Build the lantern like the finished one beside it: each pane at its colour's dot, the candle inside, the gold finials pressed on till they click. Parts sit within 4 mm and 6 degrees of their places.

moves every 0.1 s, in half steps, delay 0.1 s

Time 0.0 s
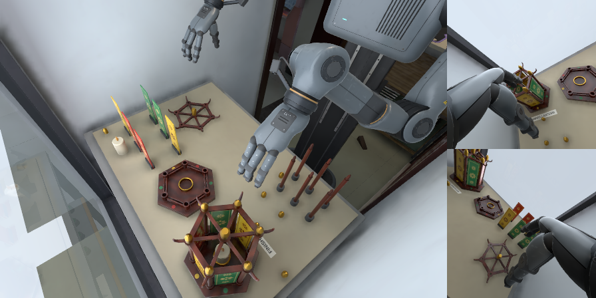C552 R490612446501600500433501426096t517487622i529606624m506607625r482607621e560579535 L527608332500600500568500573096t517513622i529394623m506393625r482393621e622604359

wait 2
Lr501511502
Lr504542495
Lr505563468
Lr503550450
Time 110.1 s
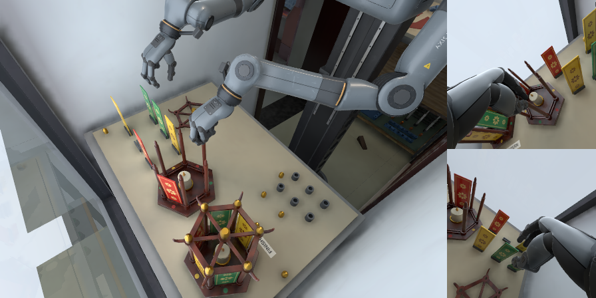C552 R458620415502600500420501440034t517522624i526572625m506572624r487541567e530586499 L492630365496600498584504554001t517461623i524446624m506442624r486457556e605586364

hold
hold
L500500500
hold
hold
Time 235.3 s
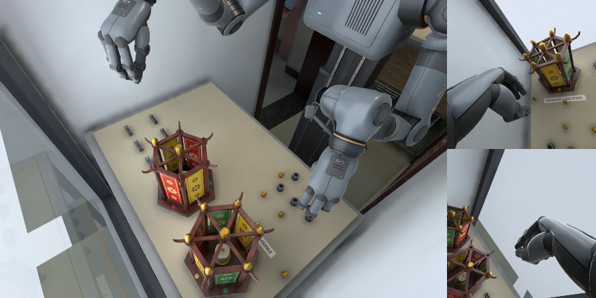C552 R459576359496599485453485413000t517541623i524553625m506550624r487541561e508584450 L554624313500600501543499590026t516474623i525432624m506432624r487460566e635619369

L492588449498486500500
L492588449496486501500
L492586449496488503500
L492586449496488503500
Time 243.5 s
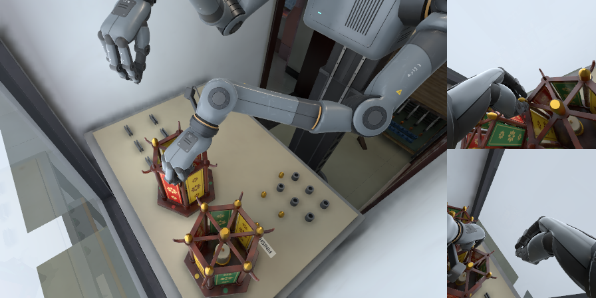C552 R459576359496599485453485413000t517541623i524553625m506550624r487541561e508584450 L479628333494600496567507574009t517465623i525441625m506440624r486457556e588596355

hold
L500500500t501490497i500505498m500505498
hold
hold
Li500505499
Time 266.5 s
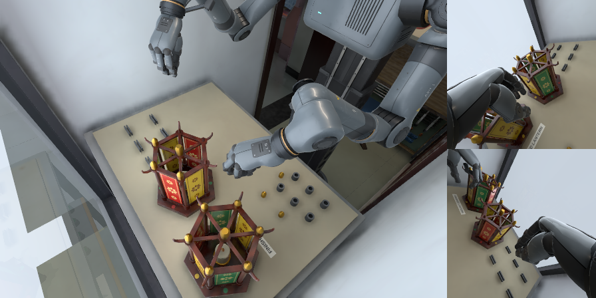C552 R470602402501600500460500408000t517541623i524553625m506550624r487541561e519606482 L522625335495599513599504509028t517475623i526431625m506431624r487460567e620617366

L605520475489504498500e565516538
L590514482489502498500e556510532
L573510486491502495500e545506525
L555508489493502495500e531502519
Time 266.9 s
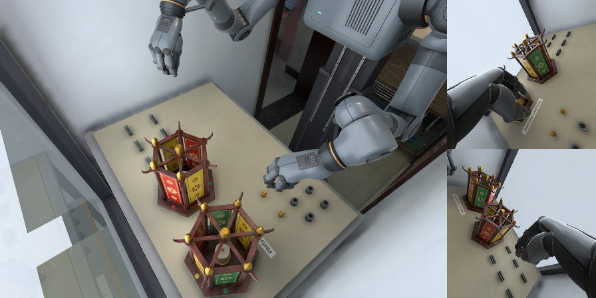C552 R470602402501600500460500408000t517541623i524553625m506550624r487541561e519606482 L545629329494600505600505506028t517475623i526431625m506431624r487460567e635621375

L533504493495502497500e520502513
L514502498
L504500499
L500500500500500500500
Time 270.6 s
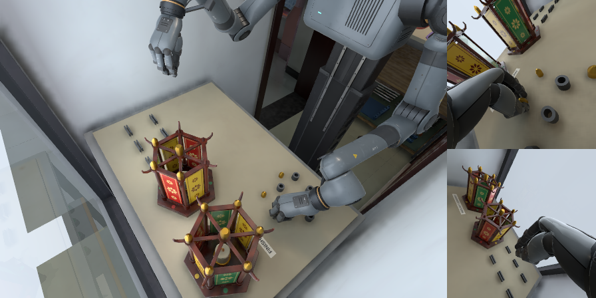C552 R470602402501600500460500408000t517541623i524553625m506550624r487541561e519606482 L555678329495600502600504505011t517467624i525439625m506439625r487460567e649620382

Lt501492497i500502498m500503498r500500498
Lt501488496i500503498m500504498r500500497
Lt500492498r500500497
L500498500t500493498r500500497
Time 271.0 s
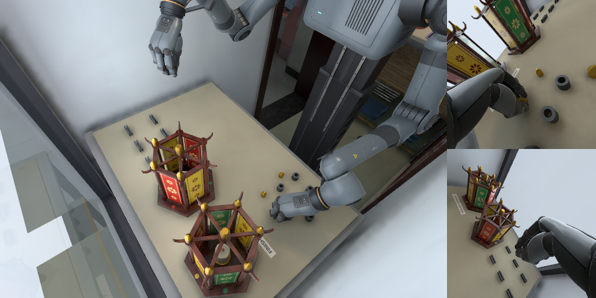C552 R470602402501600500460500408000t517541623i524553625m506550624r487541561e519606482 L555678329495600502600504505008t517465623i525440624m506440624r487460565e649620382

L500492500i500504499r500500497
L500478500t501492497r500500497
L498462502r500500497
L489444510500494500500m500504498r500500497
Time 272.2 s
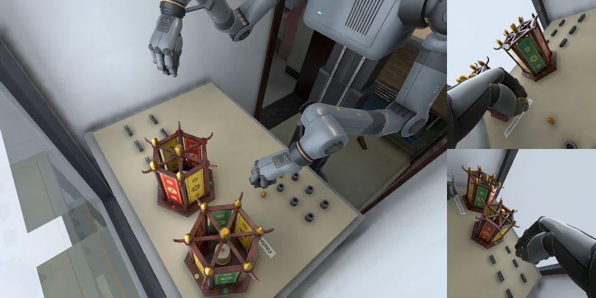C552 R470602402501600500460500408000t517541623i524553625m506550624r487541561e519606482 L534647342495600501597504524008t517464623i525440625m506440624r487458557e639621379

L420432519500482500500e423486460
L419432511500482500500e417478450
L416432507500484502500e414472455
L417432499498484502500e413462451
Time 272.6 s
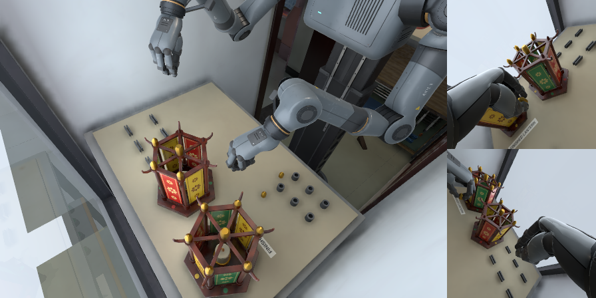C552 R470602402501600500460500408000t517541623i524553625m506550624r487541561e519606482 L516632346495600500593505537008t517464623i525441624m506440624r486457556e623618369

L418436495498484502500e413458459
L430458493500484502500e430460469
L447484496500486502500e452468477
L469510495500488502500e478484489
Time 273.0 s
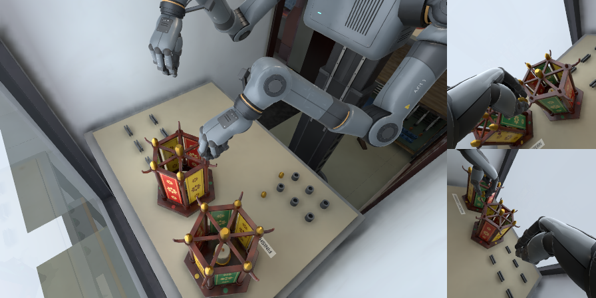C552 R470602402501600500460500408000t517541623i524553625m506550624r487541561e519606482 L499619345495600499588505548008t517464623i525441624m506440624r486457556e605610361

L486524498500492502500
L496520501
L500510500498498500500
hold
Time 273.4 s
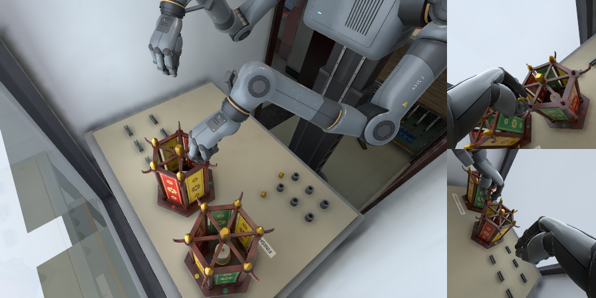C552 R470602402501600500460500408000t517541623i524553625m506550624r487541561e519606482 L494622345494600498584506553008t517464623i525441624m506440624r486457556e602608360

L500502500500500500500
hold
L502502500
hold
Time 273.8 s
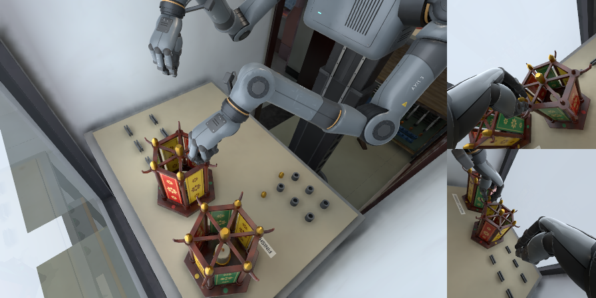C552 R470602402501600500460500408000t517541623i524553625m506550624r487541561e519606482 L494623345494600498584506554008t517464623i525441624m506440624r486457556e602608360

hold
hold
L502502502
L505506503498500498500
L502508502
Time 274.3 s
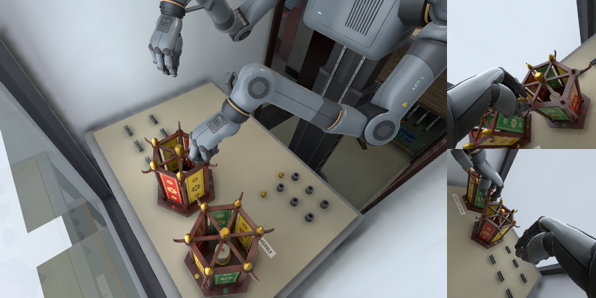C552 R470602402501600500460500408000t517541623i524553625m506550624r487541561e519606482 L495623345494600498584506554008t517464623i525441624m506440624r486457556e603608360

L500510500
L500512500
L500510502
L500510502
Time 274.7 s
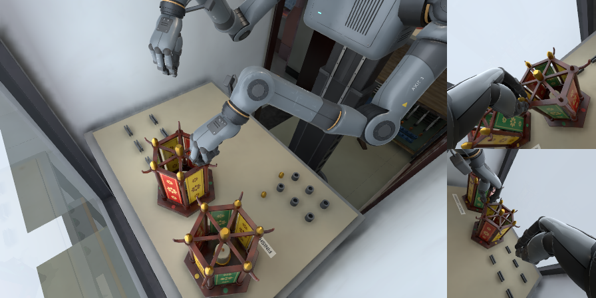C552 R470602402501600500460500408000t517541623i524553625m506550624r487541561e519606482 L495626345495600497584506554008t517464623i525441624m506440624r486457556e603609360

L500510500
L500512500
L502510500
L502506500
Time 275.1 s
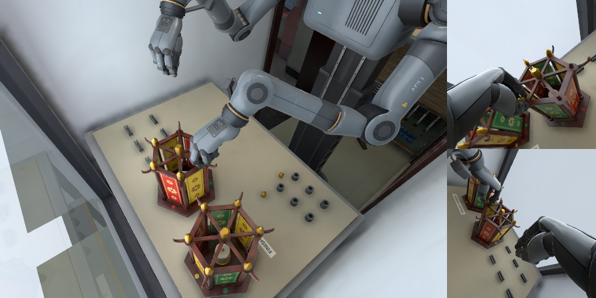C552 R470602402501600500460500408000t517541623i524553625m506550624r487541561e519606482 L495628345495600497584506554008t517464623i525441624m506440624r486457556e604609361

hold
L500500500
hold
hold
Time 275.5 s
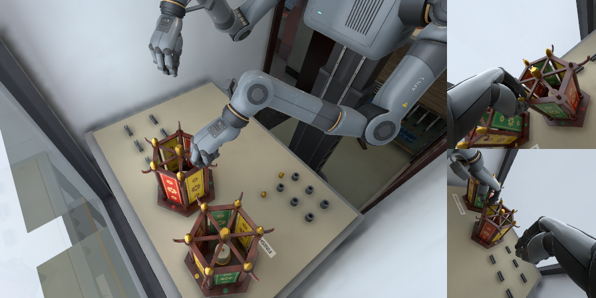C552 R470602402501600500460500408000t517541623i524553625m506550624r487541561e519606482 L495628345495600497584506554008t517464623i525441624m506440624r486457556e604610361

hold
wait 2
Lt501494498i500503499m500504498
Lt500499500i500501500m500501500
Lt500501500i500499500m500499500
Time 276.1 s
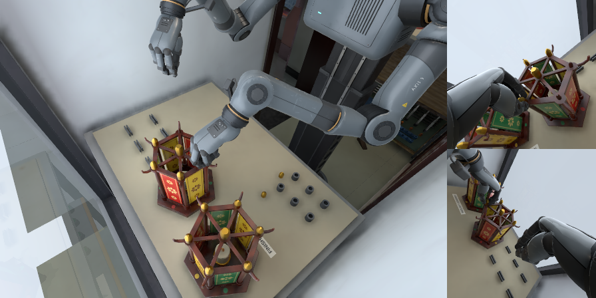C552 R470602402501600500460500408000t517541623i524553625m506550624r487541561e519606482 L495628345495600497584506554008t517464623i525440624m506440624r486457556e604610361

Lt500501500i500498500m500498500
Lt500502500i500498500m500498500
Lt500502500i500497500m500497500
Lt500502500
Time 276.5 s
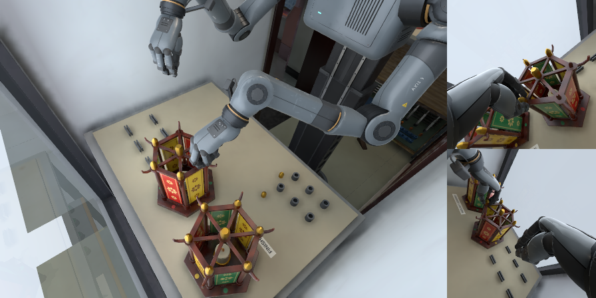C552 R470602402501600500460500408000t517541623i524553625m506550624r487541561e519606482 L495628345495600497584506554012t517467623i525438624m506438624r486457556e604610361

Lt500503500i500499500r500501503
L500496500i500499500r500501505
L500486500t500502500r500501505
L500478500t500498500i500502500m500503500r500501508
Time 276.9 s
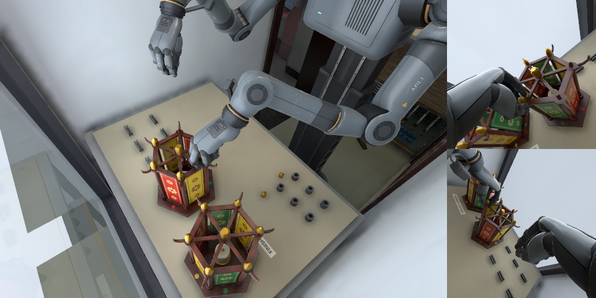C552 R470602402501600500460500408000t517541623i524553625m506550624r487541561e519606482 L495628345495600497584506554017t517470623i525436624m506436624r487458559e604610361

L500478498t500496499i500501500m500501500r500501505
L500482498t500500501i500499500r500501504
L500490498t500499500i500501500m500501500
Lt501491498i500505499m500505499r500500499
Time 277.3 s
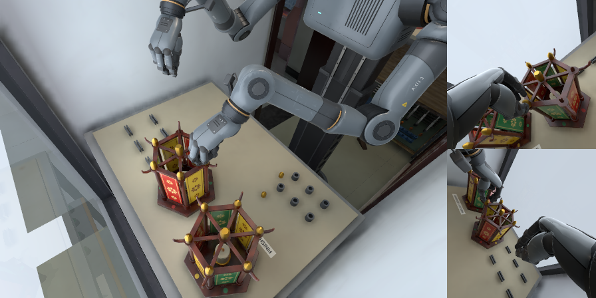C552 R470602402501600500460500408000t517541623i524553625m506550624r487541561e519606482 L495624345495600497584506554014t517468623i525437624m506437624r487460566e603609360

Lt500499500i500502500m500502500r500500501
Lt500497499r500500499
Lt500504501i500498501m500499501r500500501
Lt500498501i500503501m500504501
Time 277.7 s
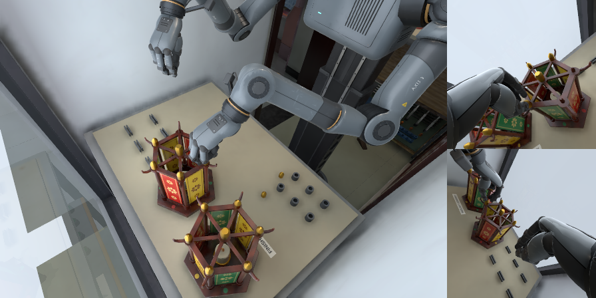C552 R470602402501600500460500408000t517541623i524553625m506550624r487541561e519606482 L495624345495600497584506554009t517464623i525439624m506440624r487460566e603609360

Li500504500
Lt500496500i499506500m500506500
Lt500495500i499506500m500506500
Lt500495500i499506500
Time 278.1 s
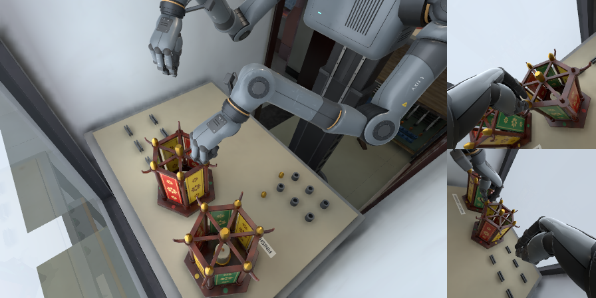C552 R470602402501600500460500408000t517541623i524553625m506550624r487541561e519606482 L495624345495600497584506554003t517463624i524442625m506444625r487460567e603609360

Lt500497499i500503499m500502499
L500504500t501488496i499507497m500507497r500500498
L502512498t500493497i500505498m500504498r500500497
L502520498r500500497
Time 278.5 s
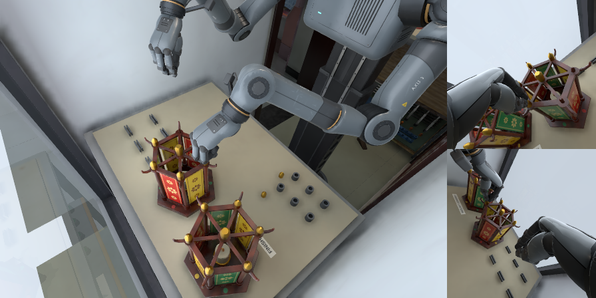C552 R470602402501600500460500408000t517541623i524553625m506550624r487541561e519606482 L495624345495600497584506554000t517458623i524448624m506450624r487460566e603609360

L504530497r500500498
L503538495t501495499
L503544493
L503550493
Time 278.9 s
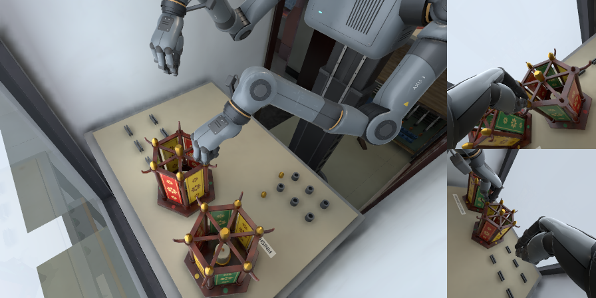C552 R470601402500600500460500408000t517541623i524553625m506550624r487541561e519606482 L495625344493600496584509554000t517457623i524446625m506451623r487460563e604609360

hold
hold
hold
L501528496
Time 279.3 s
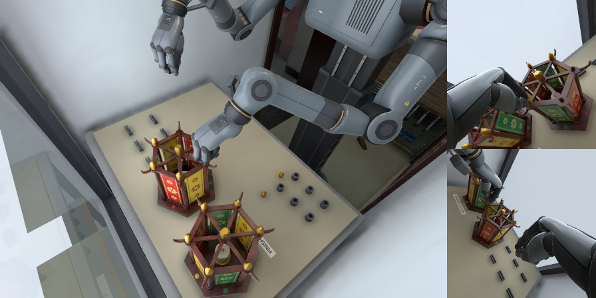C552 R471601403500600500460500408000t517541623i524553625m506550624r487541561e520606482 L495625344491600495584510553000t517457623i524446625m506451623r487460563e604609360

L500504500t500497499i500504499
L498486500502500498500t500499500i500502500m500501500
L498470500498500502500t500501500i500500499m500500499
L505458503499498504500t500504500i500495500m500496500r500500501
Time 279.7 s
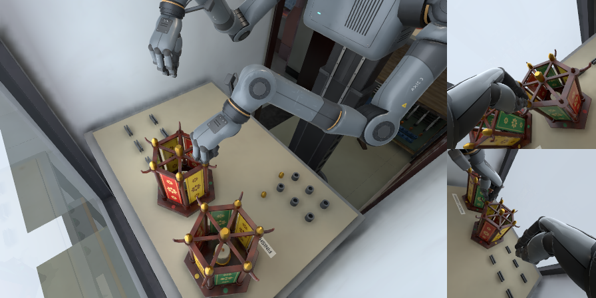C552 R469602401501600500460501408000t517541623i524553625m506550624r487541561e519606482 L495623344494600496584508554000t517458623i524447625m506450624r487460563e603609360

L509460509500494502500t500510500i501489500m500490500r500500502
L520486521500490500500t499515500i501487500m500484501r500500503
L530514534500488498500t499514501i501488500m500485501e521512505
L542542548502484498500i501493500e538522510
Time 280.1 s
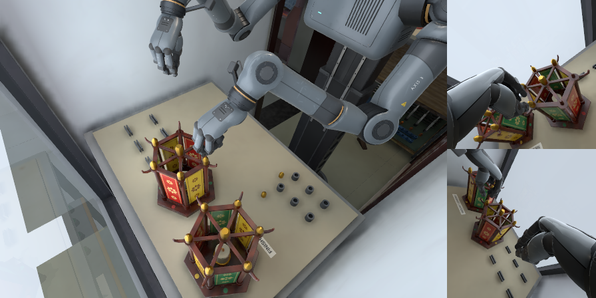C552 R470602402501600500460500408000t517541623i524553625m506550624r487541561e519606482 L498618348493600495581509558016t517469623i525436625m506437624r487460566e603609361

L553560552502482498500t500504500
L559570551502482498500
L562574543502482498500
L563578526502480498500
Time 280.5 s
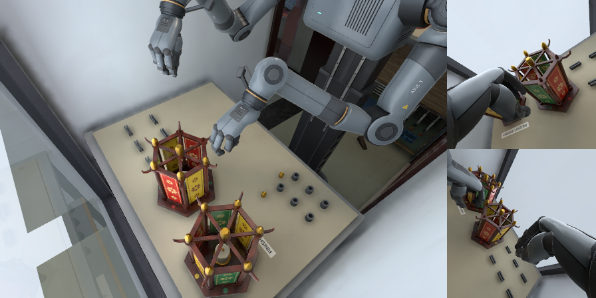C552 R470602402501600500460500408000t517541623i524553625m506550624r487541561e519606482 L509631358494600495572507569028t517475623i526431625m506431625r487460566e613615366

L564580510502480498500
L566582496502480498500
L566580483502482498500e569508511
L564576470502482498500e565502504
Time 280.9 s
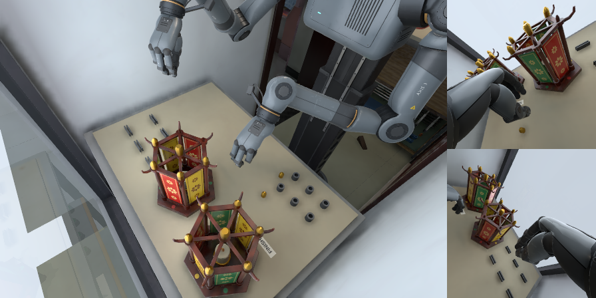C552 R470602402501600500460500408000t517541623i524553625m506550624r487541561e519606482 L524648360496600496561505579028t517475623i526431625m506431625r487460566e627620373

L562572460502482500500e559500503
L559568452502482500500e553498502
L553562451502484498500e542496499
L540548459500488498500
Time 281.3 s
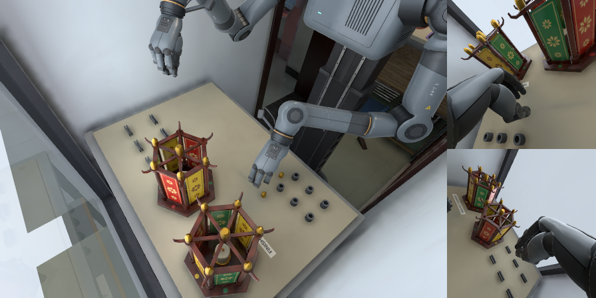C552 R470602402501600500460500408000t517541623i524553625m506550624r487541561e519606482 L537664351497600497550504586028t517475623i526431625m506431625r487460566e641620374

L526532474500492500500
L514516486
L504506497
hold
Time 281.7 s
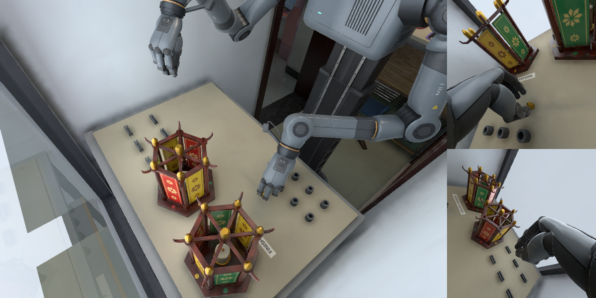C552 R470602402501600500460500408000t517541623i524553625m506550624r487541561e519606482 L542670346498600497546503589028t517475623i526431625m506431625r487460566e645620374

hold
hold
L500516500t500497500i500503500m500503500
L498532500t500496500i500502500m500502500
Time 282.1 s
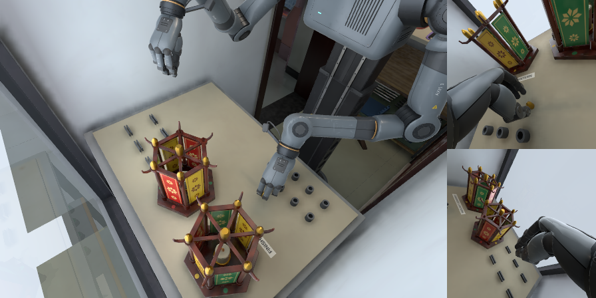C552 R470602402501600500460500408000t517541623i524553625m506550624r487541561e519606482 L542670346498600497546504589028t517475623i526431625m506431625r487460566e645620374

L500538502t501492499i500504499m500503499r500500498
L500532500t500499500i500501500m500501500r500500501
L500520500t500497499i500503499m500503499r500500499
L500506500t500502500i500501500m500501500r500500501
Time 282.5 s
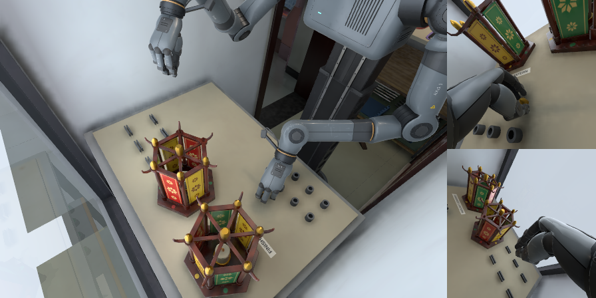C552 R470602402501600500460500408000t517541623i524553625m506550624r487541561e519606482 L542678346498600497546504589020t517470623i525434624m506434624r487460566e645620375

hold
Lt500500501i500501501m500501501
Lt500498501i500504501m500504501
Lt500497500i500505500
Lt500495500i499507500m500506500
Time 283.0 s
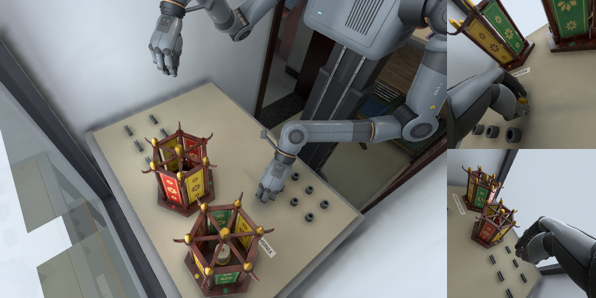C552 R470602402501600500460500408000t517541623i524553625m506550624r487541561e519606482 L542678346498600497546504589017t517470624i525436625m506436625r487460566e644620375

Lt500495500i499506500m500506500
Lt500498500i499506499m500506499
Lt500497499i500502499m500502499
Lt501492497i500503498m500503498r500500499
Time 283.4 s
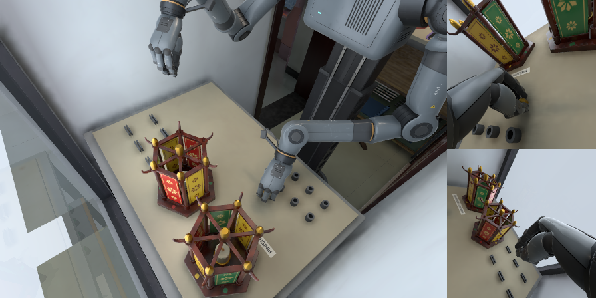C552 R470602402501600500460500408000t517541623i524553625m506550624r487541561e519606482 L542678346498600497546504589010t517468624i524443625m506442626r487460566e644620375

Lt501487496i500504498m500504497r500500497
Li500506498m500505497
Lr500500497
L500498500r500500497
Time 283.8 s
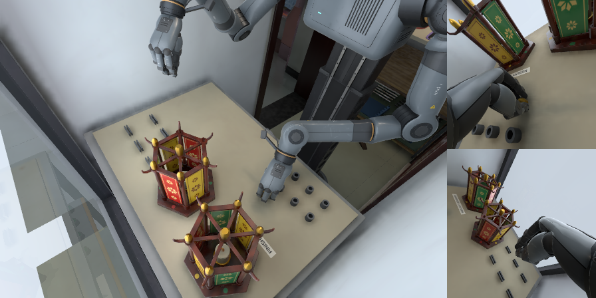C552 R470602402501600500460500408000t517541623i524553625m506550624r487541561e519606482 L542678346498600497546504589008t517466623i524442625m506442624r487460564e644620375

L500492500r500500497
L500478500r500500497
L498462500500502500500
L488444504500506500500r500499497e498496486
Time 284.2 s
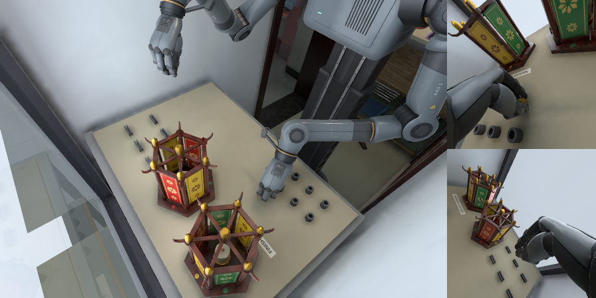C552 R470602402501600500460500408000t517541623i524553625m506550624r487541561e519606482 L542676346498600497546504589008t517466623i524443625m506442624r487460560e645620375

L473430510500512500500e487496480
L454422517500516500500
L439422522500518500500r500499499
L429422525500520500500
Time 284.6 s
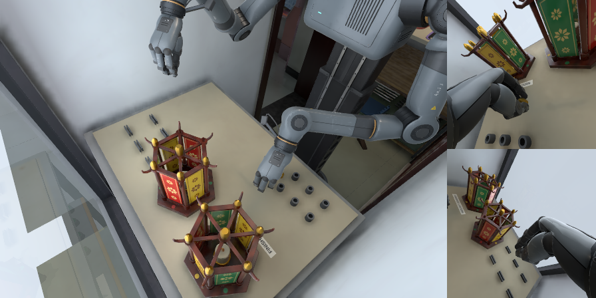C552 R470602402501600500460500408000t517541623i524553625m506550624r487541561e519606482 L538664348497600497551504586008t517466623i524443625m506442624r487459558e641619371

L427424528500518500500
L427426528500518500500
L427426528500518500500e422486482
L427424526498518502500
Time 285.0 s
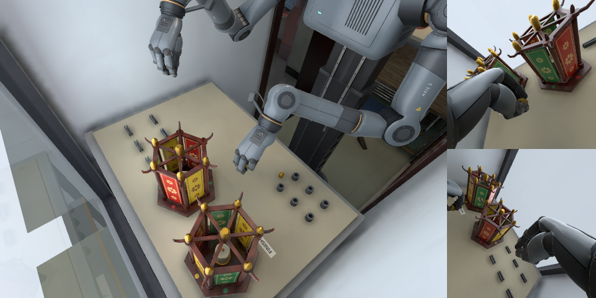C552 R470602402501600500460500408000t517541623i524553625m506550624r487541561e519606482 L521645354497600497565504576008t517466623i524443625m506442624r487458557e626619369

L427424526498520502500
L425422528500520500500e420462468
L427424528500518500500e421454464
L437444522500518502500e437458474
